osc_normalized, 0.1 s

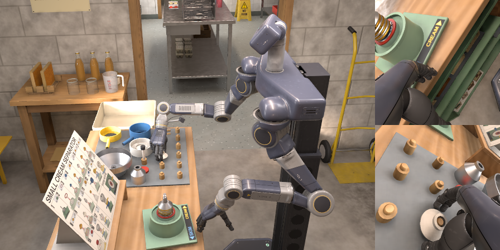R 496 -270 28, 0 2 -100, 27 96 2, 64, tips 15 6 125, 24 85 126, 6 86 126, -10 40 66, -21 39 59. L 264 255 38, -23 7 -97, -89 39 23, 96, tips 15 12 123, 21 -106 124, 4 -106 125, -13 -107 122, -28 -104 102. Base. Camera 380 1322 1093, -1 -87 -49, -100 2 -2

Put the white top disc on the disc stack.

[0.003, -0.001, -0.002, -0.002, -0.006, 0.000, -0.09, 0.000, -0.006, 0.000, 0.000, 0.000, 0.000, 0.000, 0.000, 0.000, 0.000, 0.000, 0.000, 0.000, 0.000, 0.000, 0.000, 0.000, 0.000, 0.000, 0.000, 0.000, -1.00, 0.000, 0.000, 0.000, 0.000, 0.000, 0.000, 0.000, 0.000, 0.000, 0.000, 0.000, 0.000, 0.000, 0.000, 0.000, 0.000, 0.000, 0.000]
